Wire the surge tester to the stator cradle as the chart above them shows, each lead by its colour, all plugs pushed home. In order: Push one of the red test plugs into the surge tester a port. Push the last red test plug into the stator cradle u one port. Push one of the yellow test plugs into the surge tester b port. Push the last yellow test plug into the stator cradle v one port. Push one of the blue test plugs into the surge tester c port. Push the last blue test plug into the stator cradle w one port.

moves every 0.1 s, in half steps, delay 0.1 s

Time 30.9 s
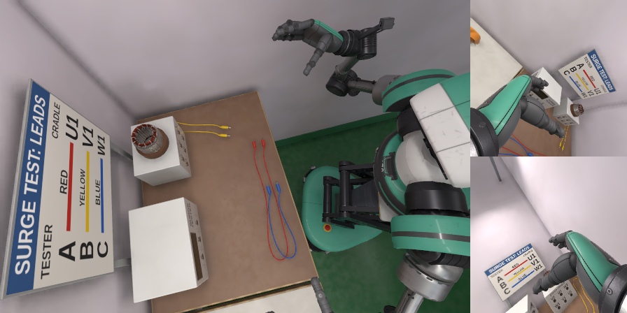C568 R529611364424505435440456567096t515488623i521606624m504606625r487607622l472604602e594700409 L518627225441515579574471561096t515512623i521394624m504394625r487393622l472396602e591693192

hold
Lm500502500
Li498500500m500519499r500511501l500502501
Li496500500m500544485r500542494l502524507
Li495500500m502556462r502564467l506554496
Lm502543456r503553448l507562468
Li498500500m502519468r502524454l504539454
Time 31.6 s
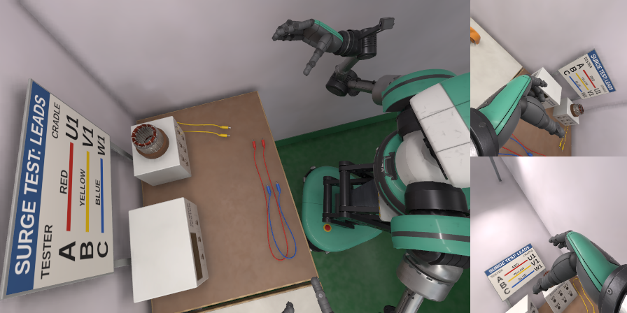C568 R529611364424505435440456567096t515488623i521606624m504606625r487607622l472604602e594700409 L518627225441515579574471561073t515512623i516395624m505452592r489456593l477449599e591693192

Lm501505486r501504475l502513465
Lm500501494l500500483
Li499501500m500500495r500500496
L499504508498502500500t500494501i499506501l500500496
L498514520496504500500t500489501i500511501
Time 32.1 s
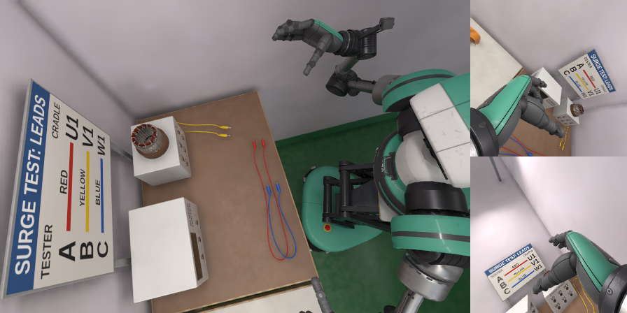C568 R529611364424505435440456567096t515488623i521606624m504606625r487607622l472604602e594700409 L518627226441516580574471560069t515511623i515397624m506456575r490460566l478461561e591693192

L496526536492506497500t500488501i500514499
L494536550487508494500t500489499i500513493
L492548566483512494500t500490494i500513486l501500500
L491560581479514493500t500488486i501512484
L489566591477516493500t500489484i501511489
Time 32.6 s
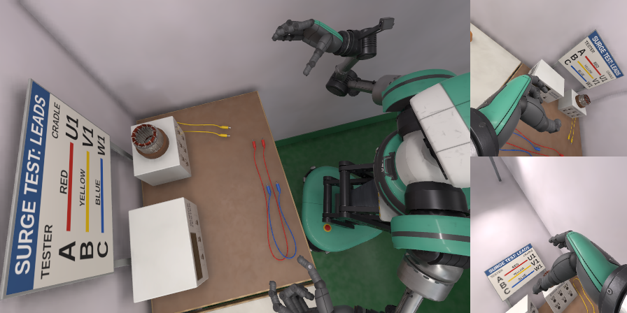C568 R529612364424505435440456567096t515488623i521606624m504606625r487607622l472604602e594700409 L516639241450529581579476557038t516492619i515420612m506456574r490460566l479461560e592695193

L489568593477516493500t501490488i502510496
L489568593477516493500t501489494
L489568593477516493500t501489498i500505500
L491564592479516493500t500497499i500504499
L492560586480514496500t500493498i501511496m500500497r500500498l500500498
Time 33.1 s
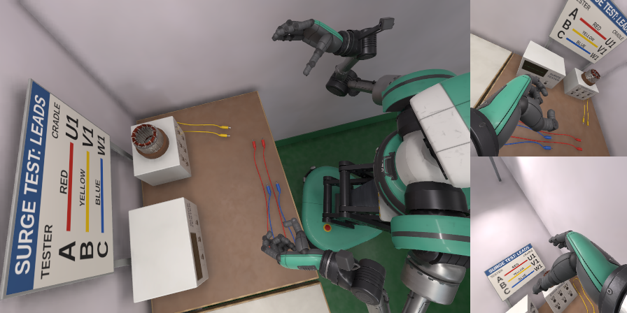C568 R529612364424505435440456567096t515488623i521606624m504606625r487607622l472604602e594700409 L514658267464549579585482549017t517476607i517431608m506456574r490460566l479461560e591685188

L491560579480512496500t500501500i500502500m501500500r500500501l500500499e458456499
L489562581480512498500t501498500i500499501m500500501r500500501e432506532
L487564591480514498500t500502501m500500502r500500501l500500501e417538559
L489566597480514498500t501498500
L489566597478514497500t500499500
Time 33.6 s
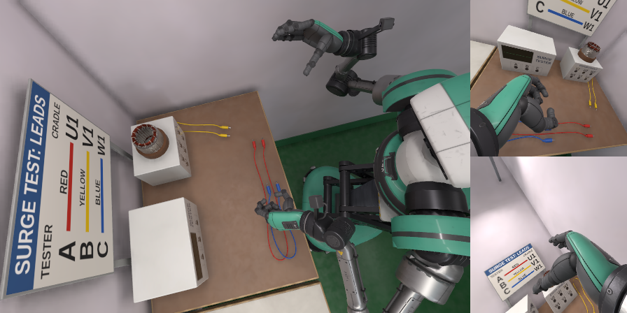C568 R529612364424505435440456567096t515488623i521606624m504606625r487607622l472604602e594700409 L511676291476565572591488541015t517475607i517433608m506456574r490460566l478461559e574686198

L489566595478514499500
R502498500 L489566595480514500500
L489568595480512500500
L489568595480512500500
L489568595482512500500e463516580
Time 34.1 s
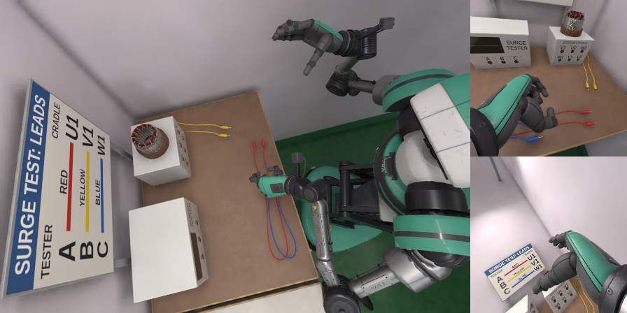C568 R529611364424505435440456567096t515488623i521606624m504606625r487607622l472604602e594700409 L509696316486578560595494530014t517474606i517433608m506456574r490460566l478461560e559695221

L489568595482512502500e469510579
L487568595482510502500e474510584
L489564591484510502500e480508582
L491558579486510500500e488506571
L491546563490508501500e493502558
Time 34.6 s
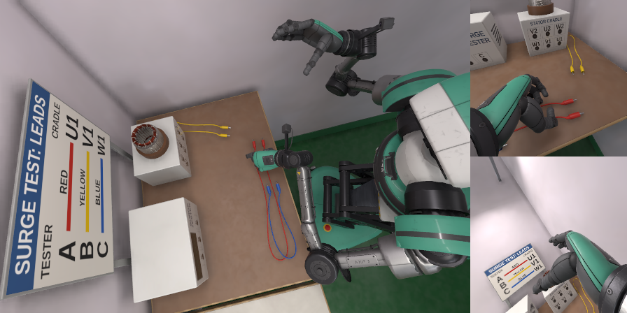C568 R529612365424505435440456567096t515488623i521606624m504606625r487607622l472604602e594700409 L506714341491587548598499520014t517474606i517433608m506456574r490460566l478461560e553697242

L493532543494504501500
L497520528496502502500
L497508512
L498502504
L500500500500500500500
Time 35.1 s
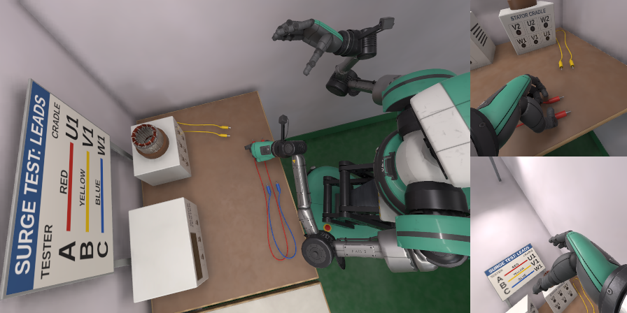C568 R529611364424505435440456567096t515488623i521606624m504606625r487607622l472604602e594700409 L506719348492589545598500518014t517474606i517433608m506456574r490460566l478461560e552697249

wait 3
L498500500t500499500
L496502502i500501500
L495504505
L495504507
L495506507500502500500
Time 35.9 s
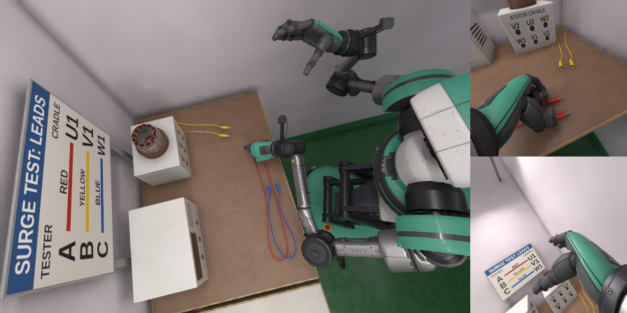C568 R529611364424505435440456567096t515488623i521606624m504606625r487607622l472604602e594700409 L505720348492589545598500518013t517473607i517433608m506456574r490460566l478461560e552697250

L493506507
L493506507
L495504505
L495504505
L498506504
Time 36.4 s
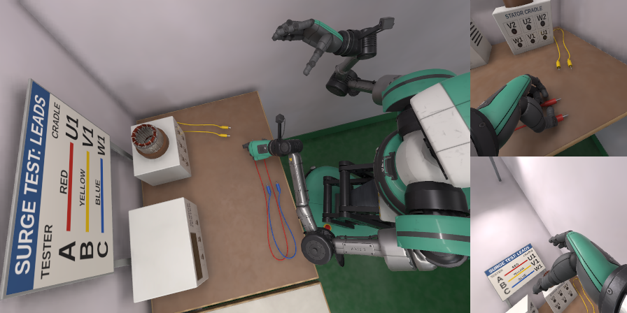C568 R529611364424505435440456567096t515488623i521606624m504606625r487607622l472604602e594700409 L503722350493589545599500517013t517473606i517433608m506456574r490460566l478461560e552697251

L500508502
L500508500
L500506500
L500506498
L500508500
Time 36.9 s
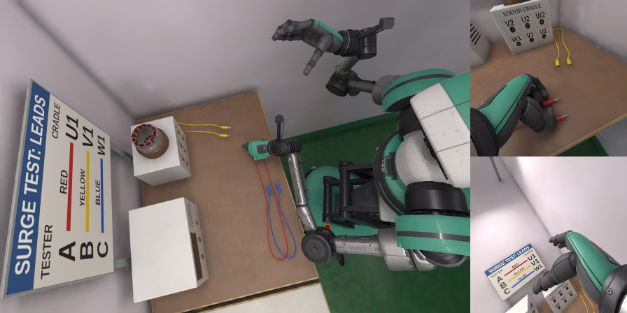C568 R529611364424505435440456567096t515488623i521606624m504606625r487607622l472604602e594700409 L503724351492589545599500517013t517473606i517433608m506456574r490460566l478461560e553698252

L502508500
L502498500
L500498500
hold
hold
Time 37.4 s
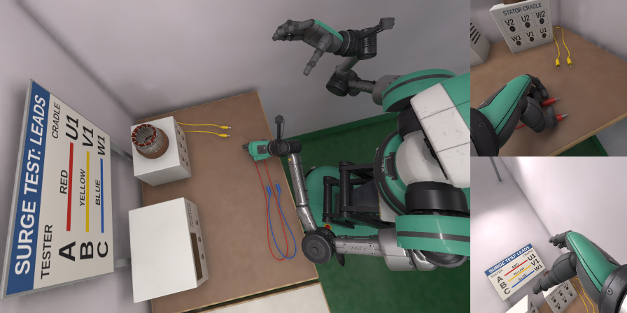C568 R529612365424505435440456567096t515488623i521606624m504606625r487607622l472604602e594700409 L503724351493589545599500517013t517473606i517433608m506456574r490460566l478461560e553698252

hold
hold
L498498500500502500500
L496498500
L492498499
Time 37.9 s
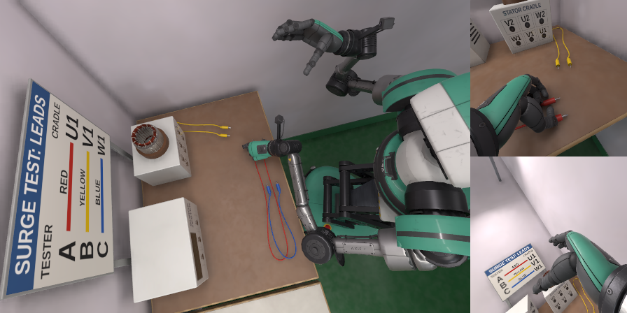C568 R529611364424505435440456567096t515488623i521606624m504606625r487607622l472604602e594700409 L503724350493589545599500516013t517473606i517433608m506456574r490460566l478461560e553698251

L490500499
L490502499
L490506497
L492508497
L492510497
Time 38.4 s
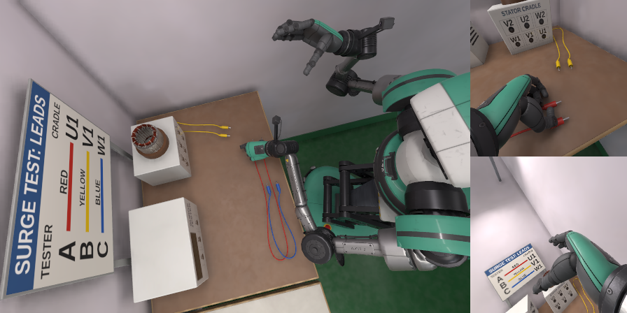C568 R529611364424505435440456567096t515488623i521606624m504606625r487607622l472604602e594700409 L500724350493589545599500516013t518473606i517433608m506456574r490460566l478461560e553698251

L494512499
L498514500500500502500t499499500
hold
Lt499495500i501505500
hold
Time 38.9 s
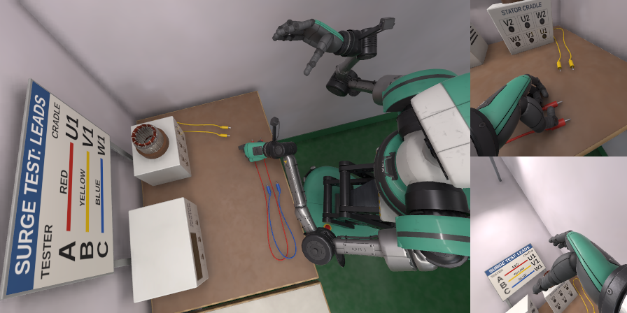C568 R529611364424505435440456567096t515488623i521606624m504606625r487607622l472604602e594700409 L499725350493589545599500516013t519473606i517433608m506456574r490460566l478461560e553698251

Li500505500
Lt498497500i500505500
Lt498504500i500505500
Li501505500
Li501505500
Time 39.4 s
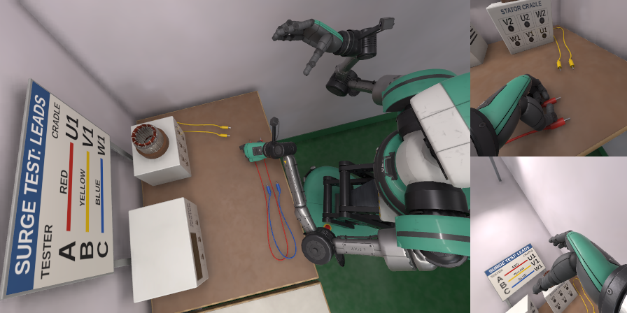C568 R529612364424505435440456567096t515488623i521606624m504606625r487607622l472604602e594700409 L499726350493589545599500516005t518469606i518442608m506457574r490460566l478461560e553698251

Li501505500
Li500505500
L500500500i500503499
Lt501494498i501505496m500500499r500500499l501500499
Lt501487496i502510493m500500497r500500497l501500497
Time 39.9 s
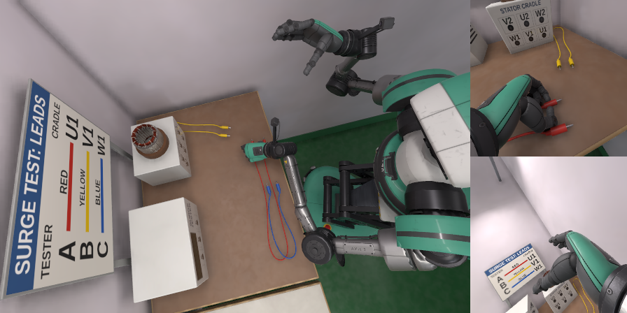C568 R529611364424505435440456567096t515488623i521606624m504606625r487607622l472604602e594700409 L499726350492589545599500516005t517472606i519447608m506457574r490460566l478461560e553698251

Lt502483493i503514491
L500498500t501485493m500500497r500500497
Lt501485492i502517489m500500497r500500497l501499497
Lm500500497
Li504517488m500500497r500500497
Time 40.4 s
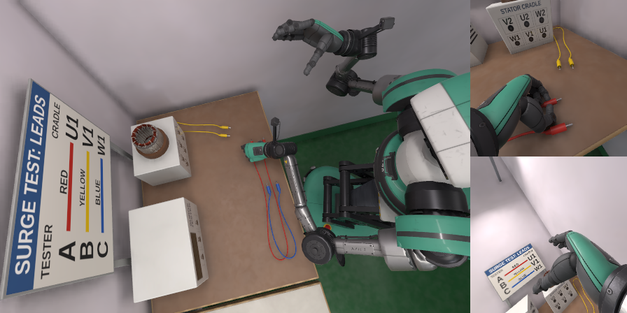C568 R529611364424505435440456567096t515488623i521606624m504606625r487607622l472604602e594700409 L499726350492589545599501516001t518467607i519446609m506456570r490460562l479461555e553698251

Lm500500497r500500497l500500498
hold
Lm500500497r500499497l500500498
hold
L500498500m500500497l500499499
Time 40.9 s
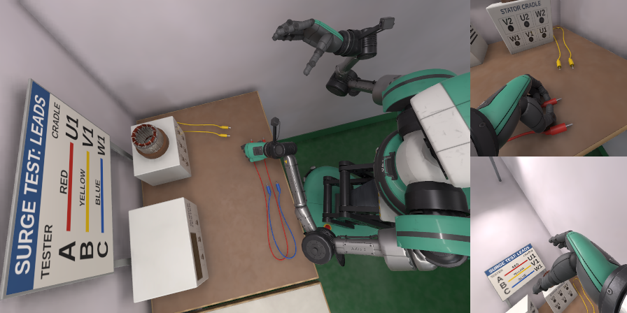C568 R529611364424505435440456567096t515488623i521606624m504606625r487607622l472604602e594700409 L499726350492589545599501516001t518467607i519446609m506456565r490459558l479460552e553698251

L500492500
L498484498m500499498r500499499l500499499
L499480492500496498500
L497470477502488496500
L493452457503478492500r499499499l500499500
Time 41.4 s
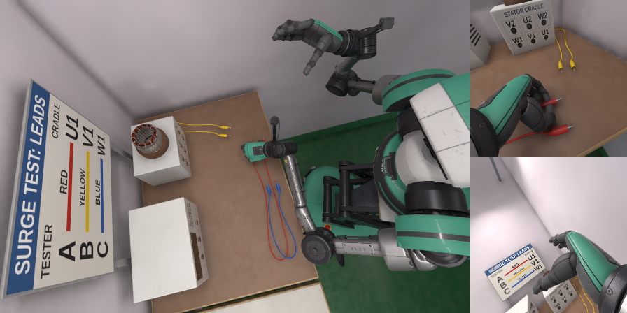C568 R529611365424505435440456567096t515488623i521606624m504606625r487607622l472604602e594700409 L499722348492589545598499520001t518467607i519446609m506455563r490458557l478459551e552697251

L488448432505466489500e493486477
L484454412508456487500e496490465
L482464395510448485500e503498460
L479474387512446485500e509504457
L479480383512444485500e511506455
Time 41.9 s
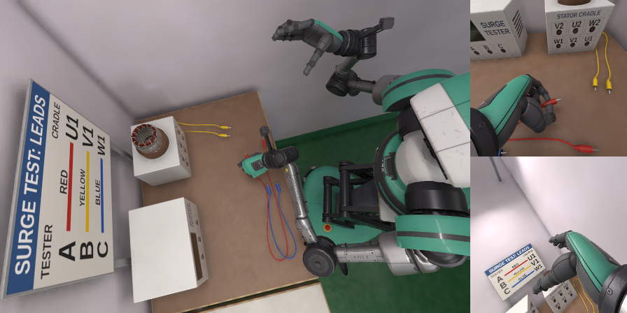C568 R529611364424505435440456567096t515488623i521606624m504606625r487607622l472604602e594700409 L494710324483586548581485557001t518467607i519446609m506455563r490458556l478458551e553696241

L480482381512444485500e513504457
L478484381514444485500e513504457
L480490381514448487500e517504456
L480500381513450489500e522506452
L478506381513454493500
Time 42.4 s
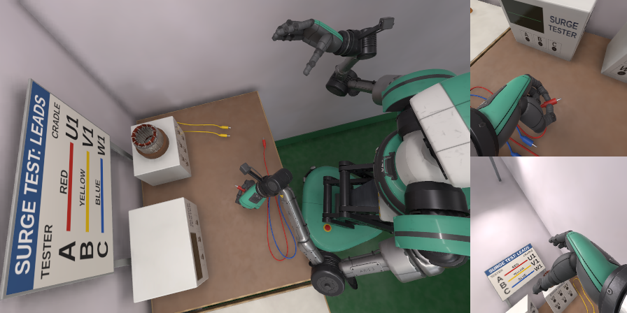C568 R529611364424505435440456567096t515488623i521606624m504606625r487607622l472604602e594700409 L488707292469583547542468585001t518467607i519445609m506455563r490458556l478458551e557698228

L480514381513458495500
L480514381512460497500
L479514383512460497500e532502451
L479516383512460497500e529498455
L474518390512460497500e524498467
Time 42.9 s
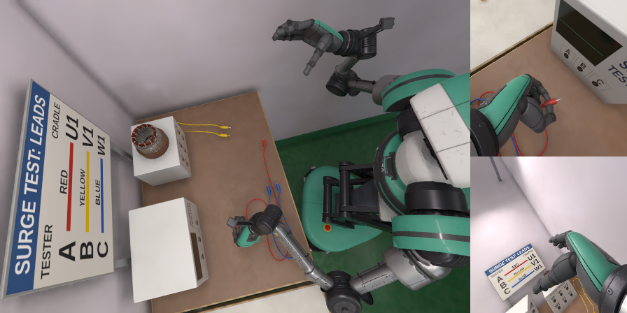C568 R529611364424505435440456567096t515488623i521606624m504606625r487607622l472604602e594700409 L482711259454578542507456589001t518467607i519445609m506455563r490458556l478458551e566699215

L465520401512462499500e514498482
L458520425510466499500e500498498
L457520457508476501500
L460516481504484500500
L467512492502488500500
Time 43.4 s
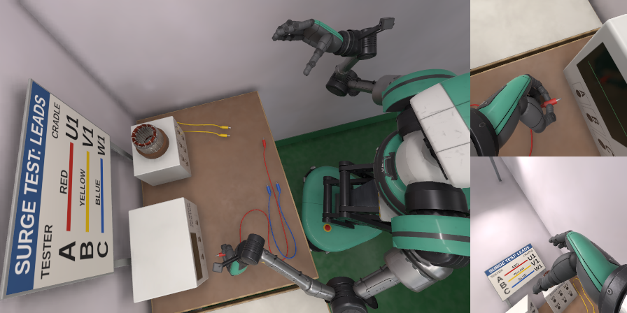C568 R529611364424505435440456567096t515488623i521606624m504606625r487607622l472604602e594700409 L471717242445575536484448584001t518467607i519445609m506455563r490458556l478458551e566699215

L478506495502492502500
hold
L498500500
hold
hold
hold
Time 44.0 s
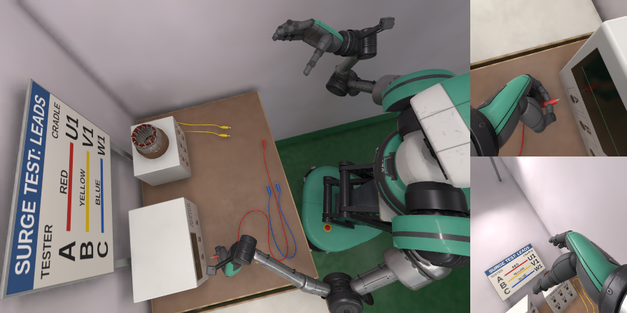C568 R529611364424505435440456567096t515488623i521606624m504606625r487607622l472604602e594700409 L468718241443574534481447583001t518467607i519445609m506455563r490458556l478458551e564699217

L489500505500504498500
L479500510500508496500
L479500508
L482500500500502500500
L484500496
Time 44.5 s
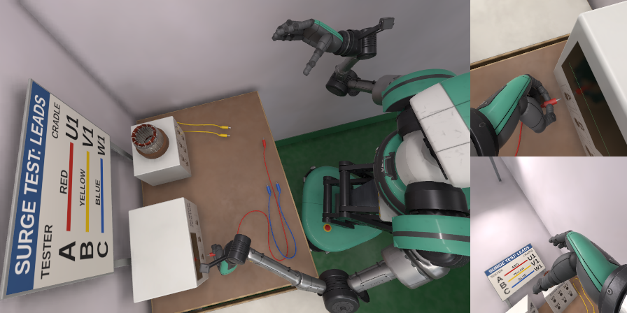C568 R529612365424505435440456567096t515488623i521606624m504606625r487607622l472604602e594700409 L464718242445575537483447583001t518467607i519445609m506455563r490458556l478458551e561697219

L484498496
L486498496
L488498497
hold
hold
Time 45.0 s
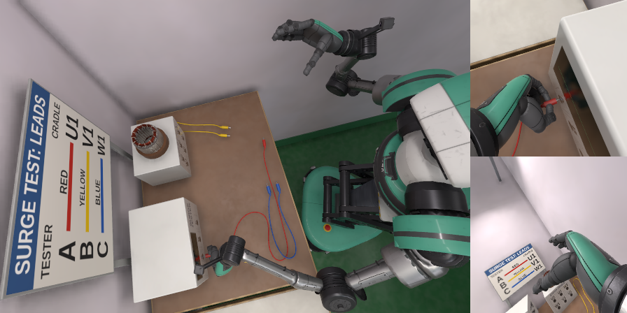C568 R529611364424505435440456567096t515488623i521606624m504606625r487607622l472604602e594700409 L461718241445575537483447583001t518466607i518445609m506455563r490458556l478458551e559696221

hold
L494498499t502481488i505522483r500499500
L490498497500502500500t502480486i506523481
L486498496
L484496498
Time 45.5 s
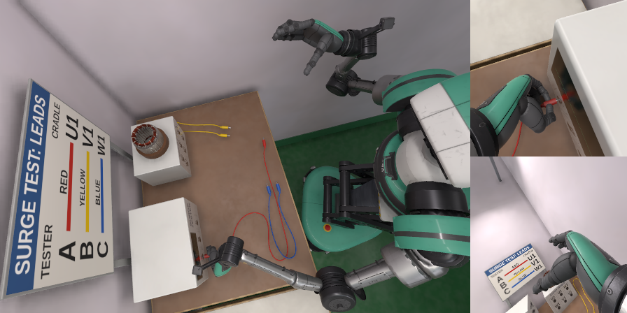C568 R529611364424505435440456567096t515488623i521606624m504606625r487607622l472604602e594700409 L460718241446576537484447583001t517466607i518445609m506455563r490457556l478458551e559695221

L480496496
L476498495
L476498495
L477498493
hold
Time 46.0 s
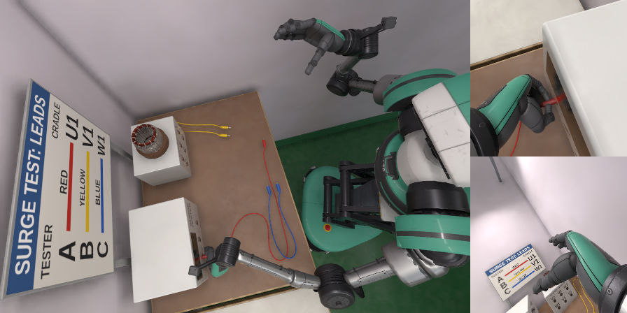C568 R530611365424505435440456567096t515488623i521606624m504606625r487607622l472604602e594700409 L458718241446576537483447583000t515465606i518444610m506455563r490457556l478458551e557694223

hold
L488498497
L496500498
L502500500
L506500501
